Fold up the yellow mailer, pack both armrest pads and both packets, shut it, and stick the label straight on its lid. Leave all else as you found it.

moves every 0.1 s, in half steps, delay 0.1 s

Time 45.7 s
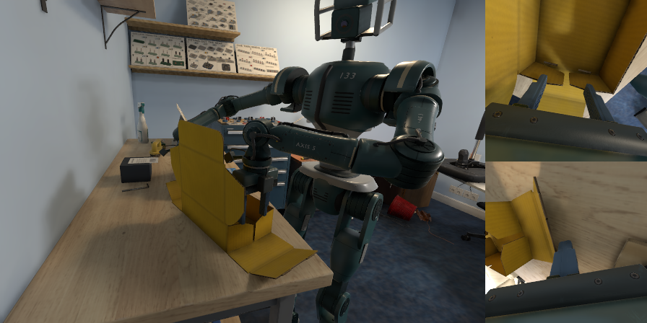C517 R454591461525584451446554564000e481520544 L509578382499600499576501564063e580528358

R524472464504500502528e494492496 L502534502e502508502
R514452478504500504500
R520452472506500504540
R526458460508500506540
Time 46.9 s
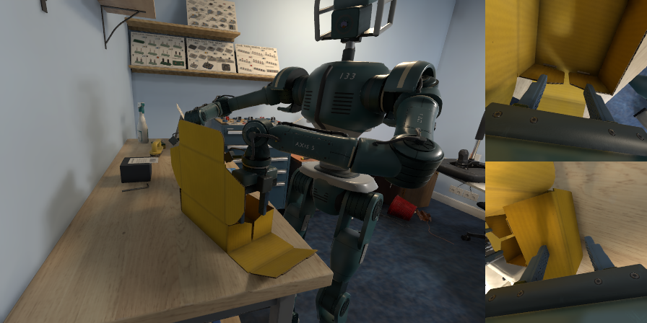C517 R471575434521588458443546568065e475521529 L509578382499600500577501564063e580528358

R516524466502500504489
R510528480510504514500
R500526492516506524492e494496476
R492526496514506530500e494494478
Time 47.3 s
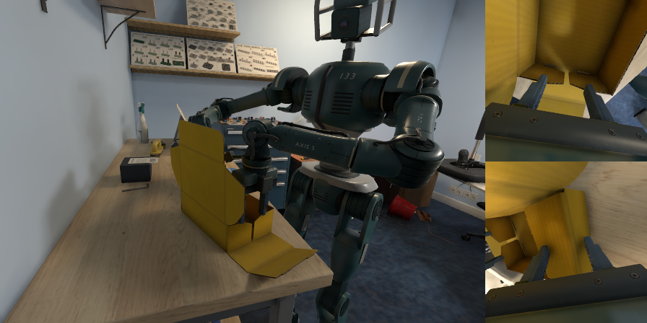C517 R475579427518590460441542569059e474523523 L509578382499600500577501564063e580528357

R488524496512504532486
R482528498512504536500
R480530498512504540490
R478530498510504538490
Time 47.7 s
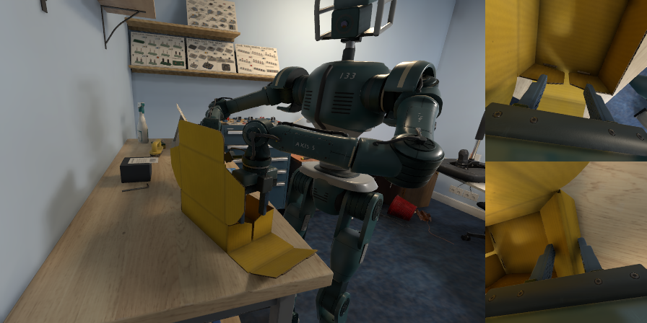C517 R473584428493595469436520574038e473523519 L509578382499600500577501564063e580528358

R478526500508504534478
R478522502502502524500
R478518504498500514487
R480518502
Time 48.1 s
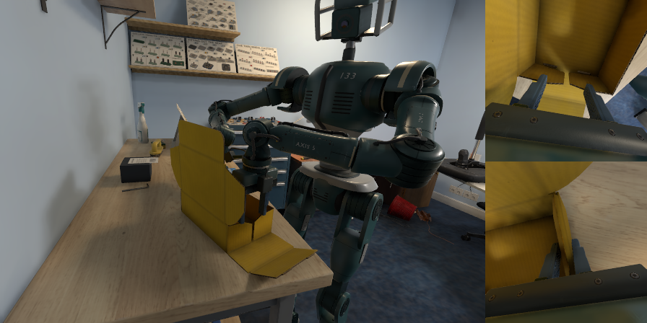C517 R470588428470592473435501576017e474526515 L509578382499600500577501564063e580528358

R486520502
R488526502
R490530504
R490532504
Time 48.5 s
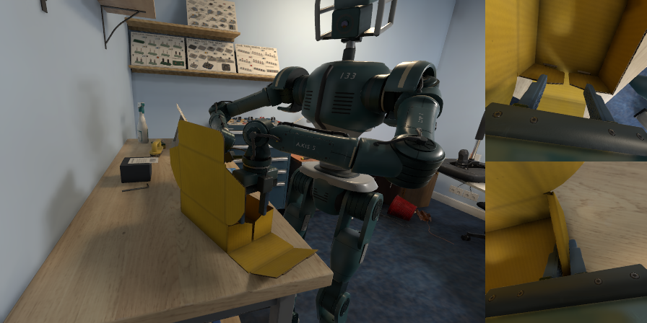C517 R468591428468590471435501576011e474527516 L509578382499600500577501564063e580528357

R492532506
R492538506502502500497
R492544506502502500503
R492542506502500500497
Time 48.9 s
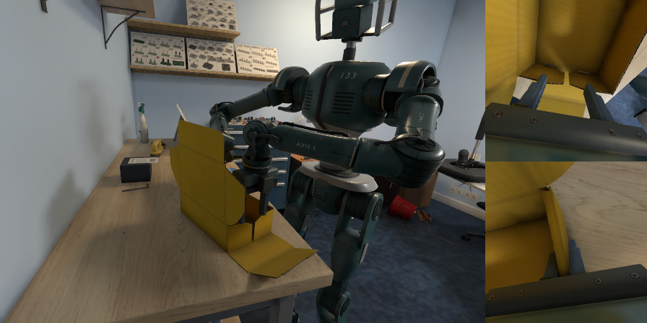C517 R468593428468590472435500576010e475528515 L509578382499600500577501564063e580527358

hold
R492538504500500502496
hold
hold
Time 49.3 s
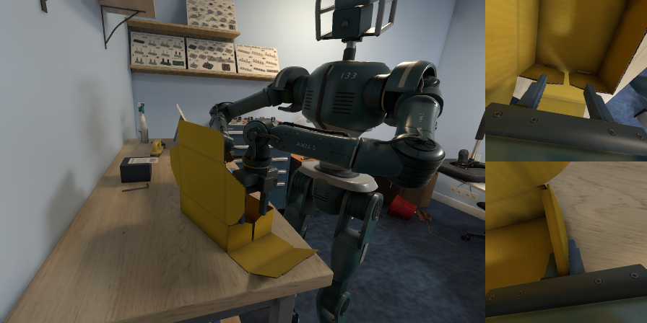C517 R468594428469591473435500576009e475528515 L509578382498600500577501564063e580528358

hold
hold
R492534502 L518496494502492496460
R494528500 L534464488502478498460
R494524500 L542462470506450504460
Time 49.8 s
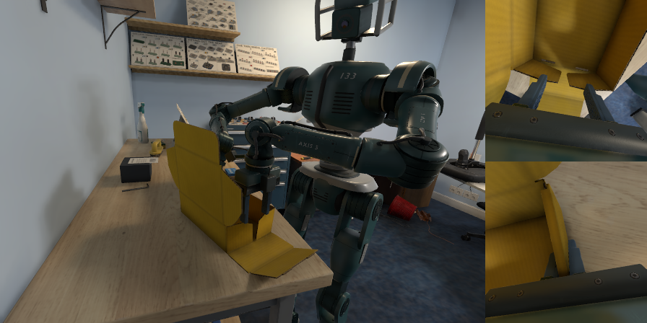C517 R468594428469591473435500576009e474528515 L512576382500600501574500568058e581527357

R496520498 L548480454510424506460
L552498446512412506460
R496520498 L552502444512410506465
L552506444514414506500
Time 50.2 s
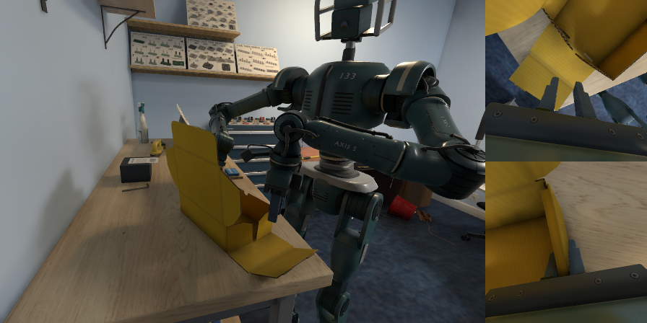C517 R468593428469591473435500576010e474528515 L523571372493600505527497596022e596529351

L550510444516416506500
R496520498 L546520442522420508500e592500492
L540528440526428510500
L534536442528436510500
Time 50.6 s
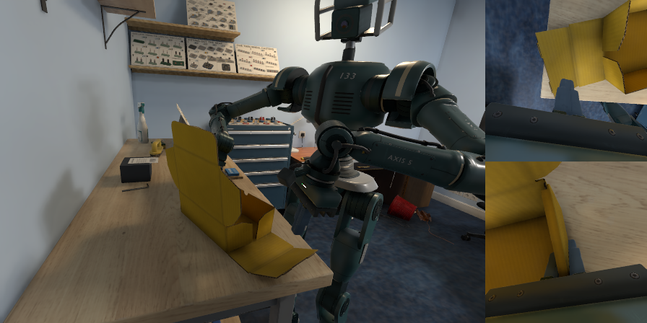C517 R468593428469591473435500576009e474528515 L534574360481598512467483593000e616530348

L526542448530446512500
L512550462530464514500
L498554478526482516500
L488556490522494518500
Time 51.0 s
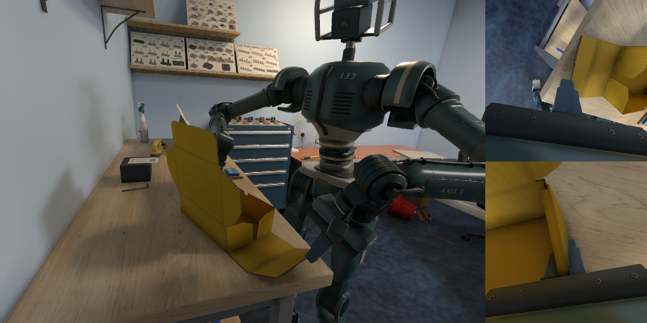C517 R468593428469591473435500576010e474528515 L539583351466591524441460570000e631531350

L482552498520498518500
L480540510514500512500
L478524518
L486512514502500500500
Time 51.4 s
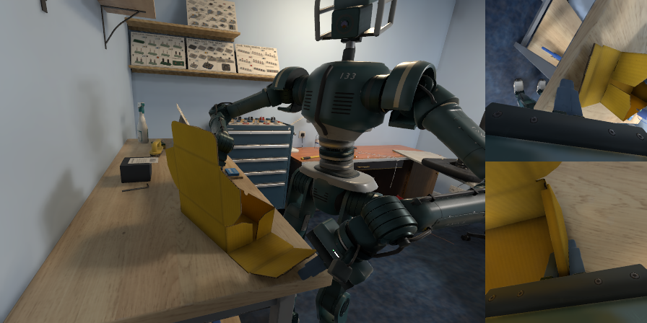C517 R468593428469591473435500576010e474528515 L536592351457583534445446564000e631537353

hold
L498502498500500500500
L498502498
L496502502
L486502516
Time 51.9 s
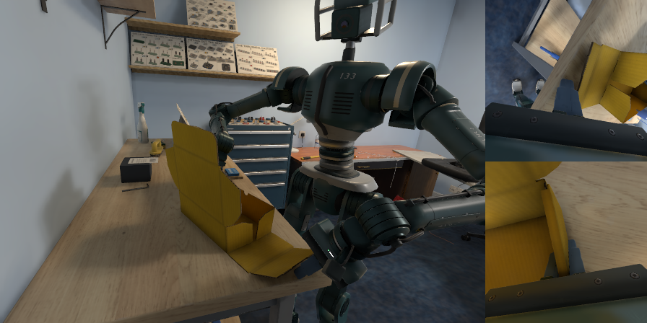C517 R468593428469591473435500576010e474528515 L535593353456583534446445564000e630538354

L472502532
L460496542
L454490554502502500514
L460484552500502498500
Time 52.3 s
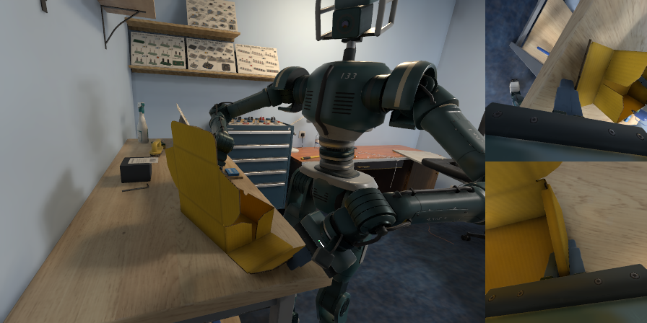C517 R468593428468591474435500576010e474528515 L530590357456583534445445563000e628539354

L470482540498502494527
L468470544498502496500
L472458532494500494523
L470458534492500494500
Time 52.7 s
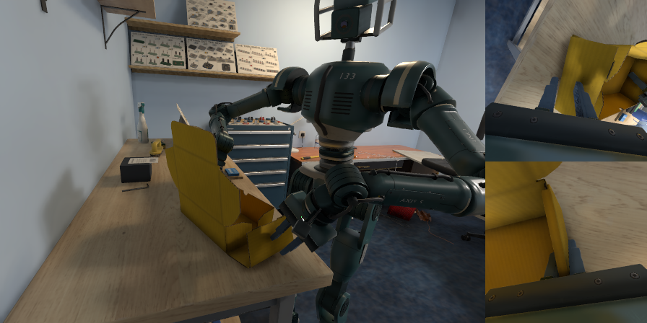C517 R468593428469591473435500576010e474528515 L524583365458585532444448565031e622539353

L466464538492502494520
L464474540
L464484540498500496520e454498502
L466494538498500496500
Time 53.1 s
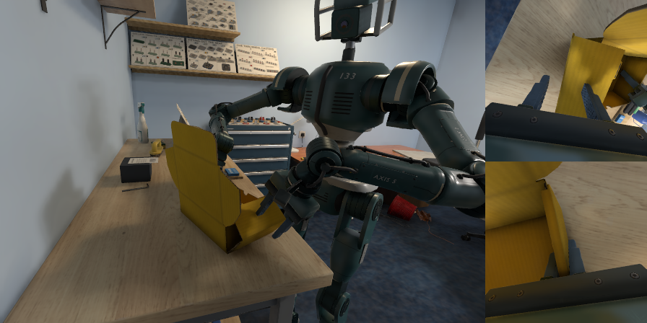C517 R468593428469591473435500576010e474528515 L517576374462588528443453567059e613538353

L466500536498500498511
L468506534502500502500
L470512532504500502489
L472518528502500500500
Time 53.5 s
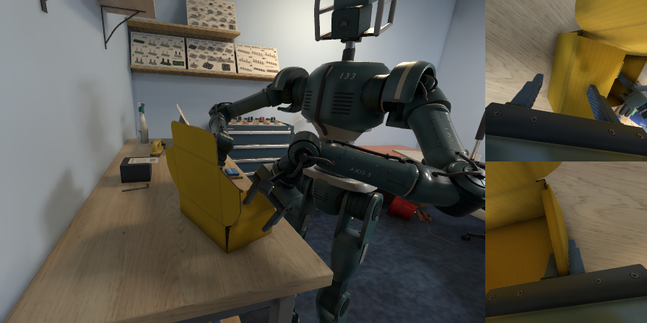C517 R468593428469591473435500576010e474528515 L510576382462588528442453567074e605539354

L476524524496500496489
L486526514484498494500
L494528504472496490492
L496526494468494490500
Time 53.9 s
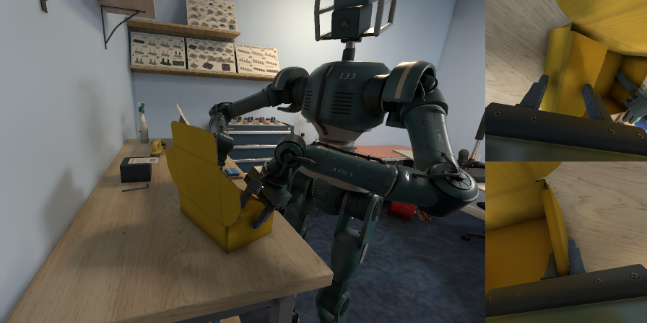C517 R468593428469591473435500576010e474528515 L507580386464591521440460570055e599541357

L494526488466494494487
L494528482462496494500
L496530480460496494480
L496530476460496496500
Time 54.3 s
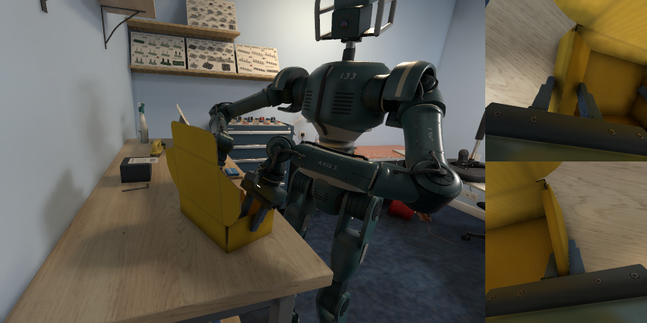C517 R468593428469591473435500576010e474528515 L506585384469595494436483575035e593541359

L498526476464498498481
L498524476476498502500
L498522476488498504490
L498520480
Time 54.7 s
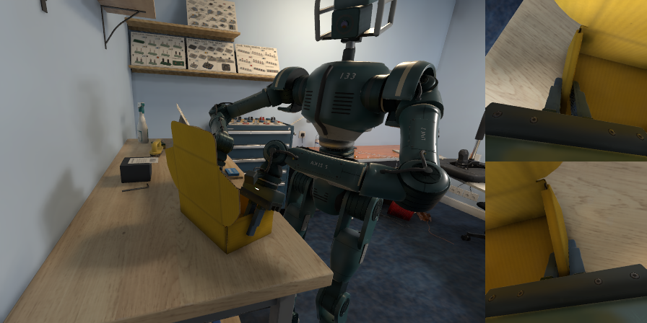C517 R468593428468591474436500576010e474528515 L506588381468591474435499576013e590541361

L500520484498500500500
L502526488
L504530490
L504530490
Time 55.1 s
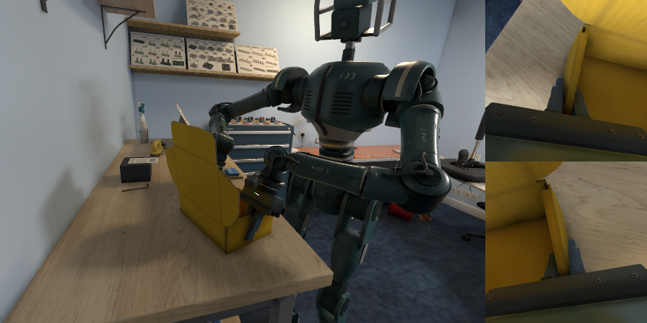C517 R468593428468591473436500576009e474528515 L506591379467590473436499577011e591542361

L504532492e504502500
L504538490
L504542490
R498504498500500500500 L496500496500500500500
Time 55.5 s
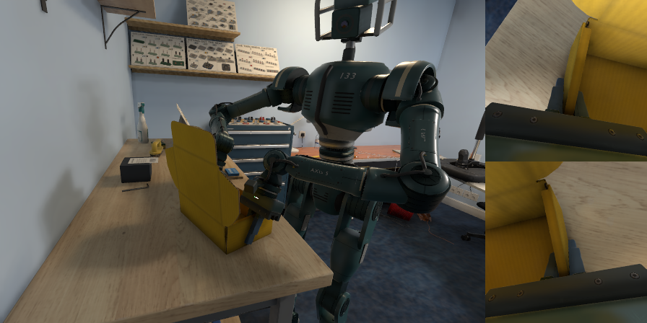C517 R468593428468591473436500576009e474528514 L506593379467591473435499576010e591542361

L496500496
R496502496
hold
hold
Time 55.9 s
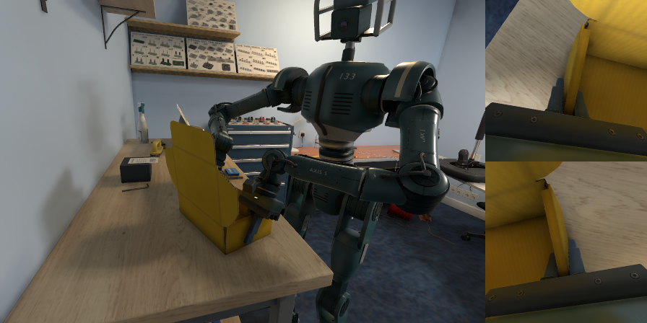C517 R468593427469591474436500577010e474528514 L505593379468591473435500576010e591542361

R500504500498498502514 L504506500500500502514
R502494504498498502518 L510498500500500500518
R508454510504498494500 L516456504508500490500
R514408514514500482540 L518410510516500482517
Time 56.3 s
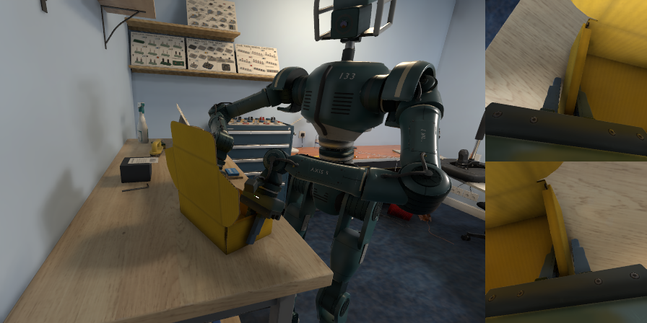C517 R468592428469592474435500576024e474528515 L507592379469591474435500576023e591542361

R516390522518500476540 L516386512518506478500
R512402536518502478540e484446508 L514384504516518480500e474442476
R496440572514510482537 L504386480512546488500
R484480608508518488500 L496388458510574498500
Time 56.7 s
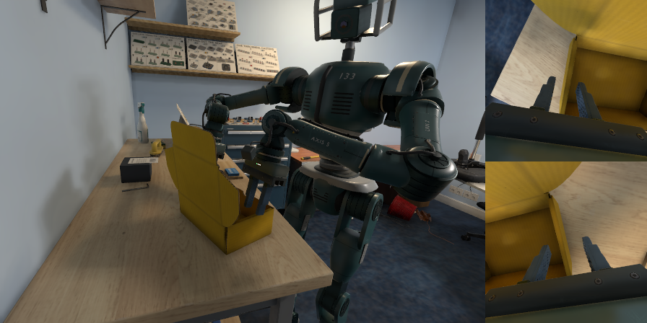C517 R470571434483597486436500577059e471518516 L510568380480597487443499582036e587533357

R478510624506524488500 L490394448508588506500
R478520626506528486500 L484400446510590510500
R480528624506530486500 L478416444510590510500
R482532620506528486500 L474434440510590512500
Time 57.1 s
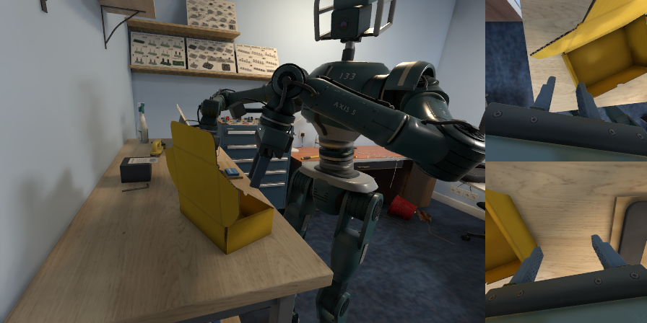C517 R466573461490599493452501588082e475513537 L507546369475596509503492600036e590520350

R482534620508524486500 L466460436508590516500
R482532612508520488500 L462484436506582516500
R488522572506512492500 L474498458502552512500
R496508526 L490500486498520506500
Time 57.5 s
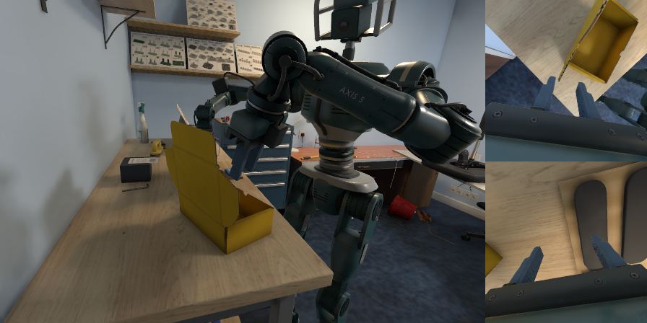C517 R462580485498600499468500595082e484507554 L500539355477593530561489579036e584513350

L500502496498504502500
hold
hold
hold
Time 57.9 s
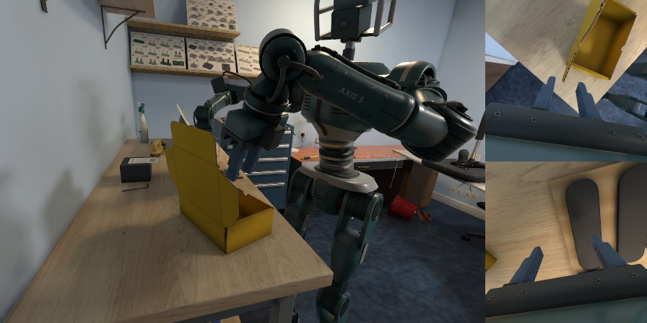C517 R462580486499600500468500595082e485506556 L500539355477592530564491576036e582512351

hold
R502500500 L502500502
hold
R502500500
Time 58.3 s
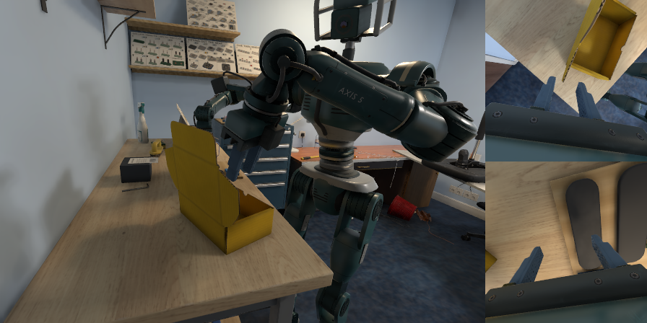C517 R462580486499600500468500595082e485506556 L500539355477593530564491576036e583512351

hold
hold
R496516520
R490532540
R488538550
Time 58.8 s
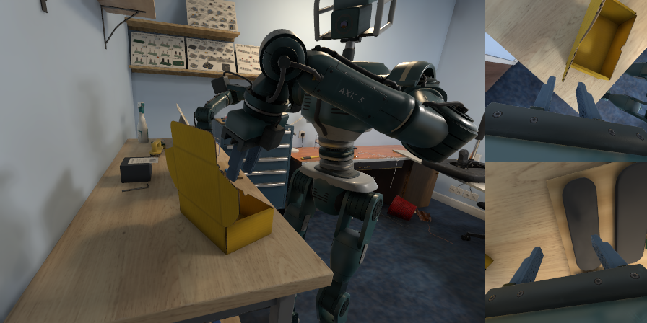C517 R462582489499600500468500595082e486506556 L500539355477593530564491576036e583512351

R490538546
R496540528
R498540510500500500469
R500528500 L500500500
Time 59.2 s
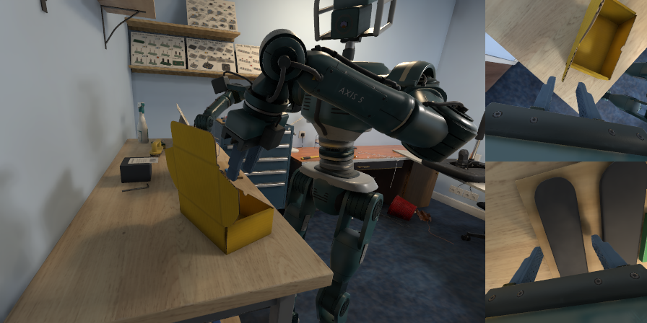C517 R460591497499600500468500595082e488505560 L500539355477593530564491576036e583512351

hold
hold
hold
hold
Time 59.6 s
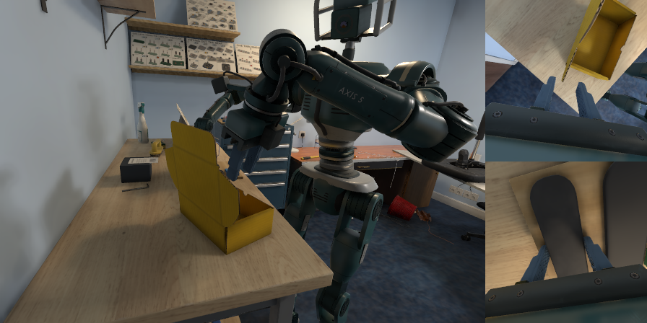C517 R460593497499600500468500595058e488506559 L500539355477593530564491576036e583512351

R500494500
R500468498500498500500
R504442488500492500500
R516436454500476500500
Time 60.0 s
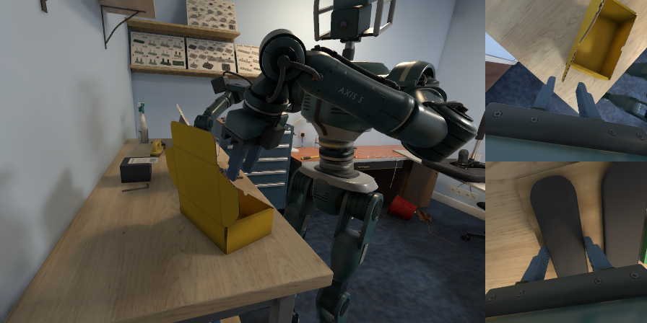C517 R460588496499600500467500594057e488505560 L500539355477593530564491576036e583512351

R530446416500456500500e470512464
R538456394500440500500
R540462386500434500500
R542466382500430500500
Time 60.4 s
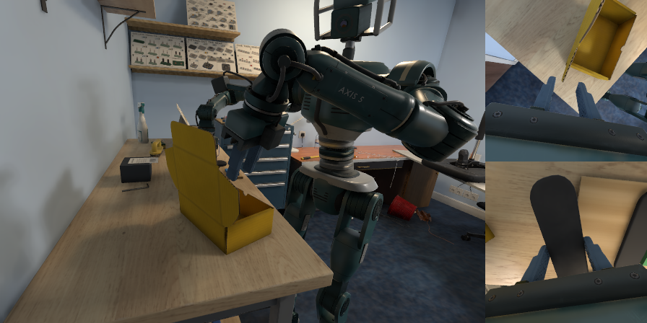C517 R467577478500600499436500577057e483507553 L500539355477593530564491576036e583512351

R542470380500428502500
R544476380500426502500
R544480380500424500500e466516382
R544486380500424500500e474506378
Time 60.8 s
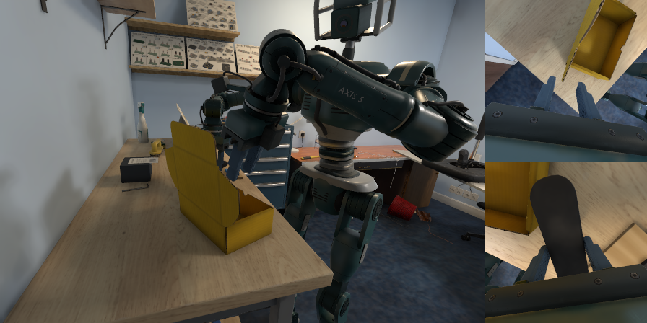C517 R476571452499600499405500532057e473514531 L500539355477593530564491576036e583512351

R542490378500422500500
R542496378500420500500
R542500378500420500500
R542506380500422500500
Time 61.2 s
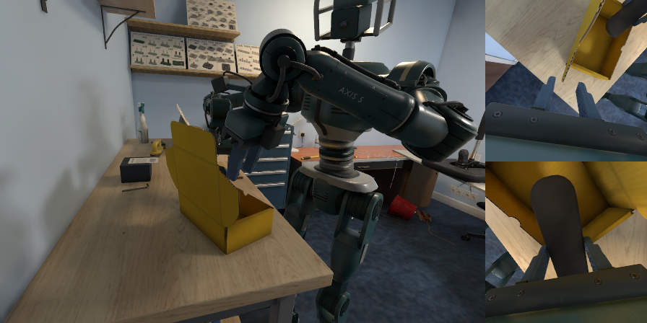C517 R485570426501600500404500473057e470516503 L500539355477593530564491576036e583512351

R538510388498426500500
R522508430498454500500
R506502476
hold
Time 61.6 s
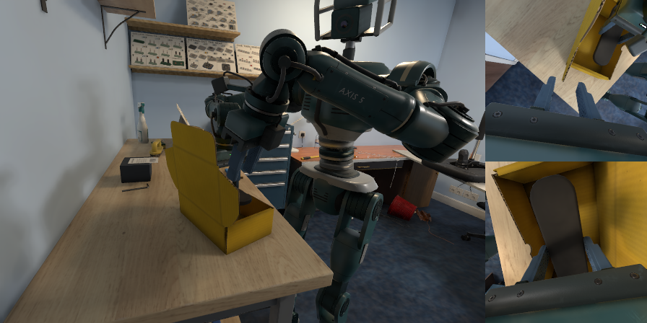C517 R491571407501600500424501436057e475516481 L500539355477593530564491576036e583512351

R498500502498500500500
hold
hold
R500536498
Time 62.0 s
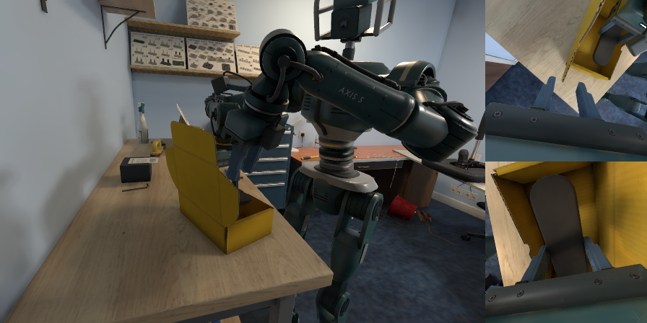C517 R491571407501600499424500435057e475516481 L500539355477593530564491576036e583512351

R500570496
R502586496
R500580496
R500568498e512524494
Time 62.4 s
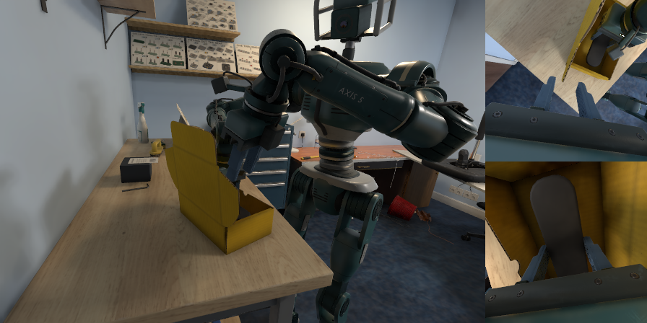C517 R491585406501600500424501436057e477522480 L500539355477593530564491576036e583512351

R500552498500500502515
R500528498500500500512
R500510500
R500502500
